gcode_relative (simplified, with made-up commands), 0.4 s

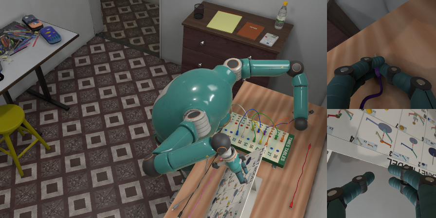R 369 -401 1079, 46 21 -86, -49 87 -5, 21, tips 0 -20 145, 12 18 146, -12 19 147. L 516 376 774, -2 84 -54, 84 -28 -47, 0, tips 0 4 143, 12 -3 145, -12 -15 147. Base. Camera 424 -1175 2193, -33 61 -72, 88 48 0

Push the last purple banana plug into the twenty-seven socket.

T1 G91 G1 X0.0 Y0.0 Z0.0 A0.0 B0.0 C0.0 S20.9
T2 G91 G1 X2.0 Y-2.8 Z24.6 A0.0 B0.4 C-0.3 S0.0
T2 M100 (thumb) 0.0 -6.0 -4.7
T2 M100 (index) 0.0 4.8 -3.3
T2 M100 (middle) 0.0 6.1 -4.2
